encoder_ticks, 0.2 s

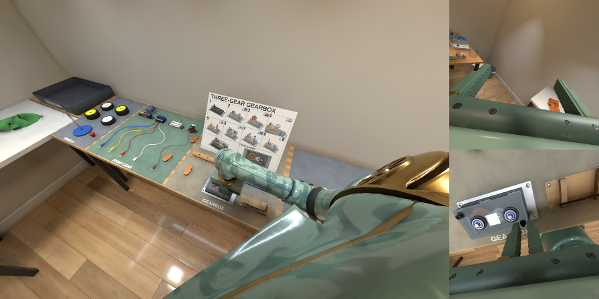R joints 12 26 -31 116 81 -137 -30, 333 -193 61, -1 1 -100, -84 -54 0, 12. L joints 67 24 43 139 109 121 -59, 221 634 610, 32 95 -7, 91 -28 29, 110. Torso joints 427. Base. Head -31 48. Camera 105 -41 640, 57 -34 -75, -52 -85 0
2187,2349,1690,3371,2972,487,1704,12,2805,2318,2538,3629,3291,3422,1375,110,427,0,0,2048,1692,2599

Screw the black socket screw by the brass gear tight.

2201,2375,1667,3372,2978,518,1395,22,2805,2318,2537,3629,3290,3423,1374,110,427,0,0,2048,1693,2599
